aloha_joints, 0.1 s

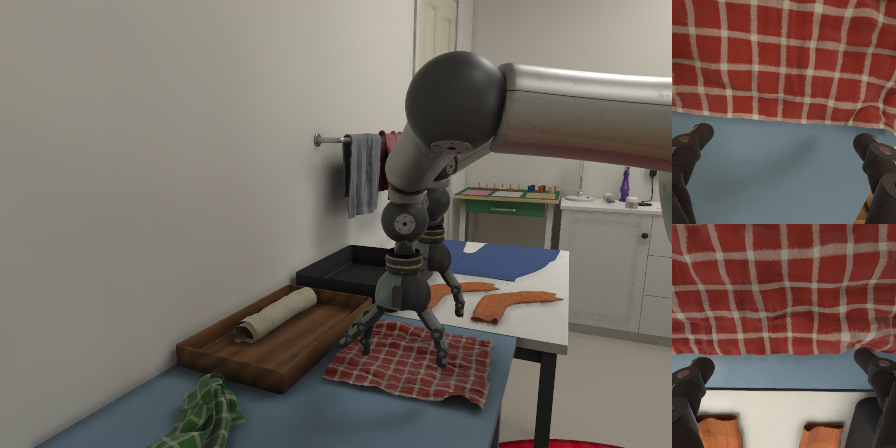R joints 98 22 -111 94 -71 6 157, 535 -98 75, 0 0 -100, 100 9 0, 115, tips 0 -68 146, 23 100 132, 0 65 147, -23 102 129. L joints 100 29 -113 102 -71 5 167, 514 143 77, 0 -1 -100, -100 -9 0, 115, tips 0 68 145, 23 -102 129, 0 -65 147, -23 -102 130. Torso joints 697. Camera 283 869 448, 43 -88 -19, -90 -44 0
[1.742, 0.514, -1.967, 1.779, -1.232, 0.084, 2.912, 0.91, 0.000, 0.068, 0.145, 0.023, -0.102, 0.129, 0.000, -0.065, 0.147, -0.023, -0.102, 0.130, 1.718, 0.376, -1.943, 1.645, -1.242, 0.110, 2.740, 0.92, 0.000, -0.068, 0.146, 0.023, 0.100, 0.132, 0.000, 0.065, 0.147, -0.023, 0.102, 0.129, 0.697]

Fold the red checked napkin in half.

[1.726, 0.500, -1.972, 1.765, -1.226, 0.066, 2.919, 0.79, 0.000, 0.059, 0.145, 0.023, -0.102, 0.129, 0.000, -0.055, 0.147, -0.023, -0.103, 0.129, 1.703, 0.369, -1.953, 1.626, -1.236, 0.098, 2.729, 0.77, 0.000, -0.059, 0.146, 0.023, 0.102, 0.129, 0.000, 0.054, 0.147, -0.023, 0.103, 0.129, 0.697]
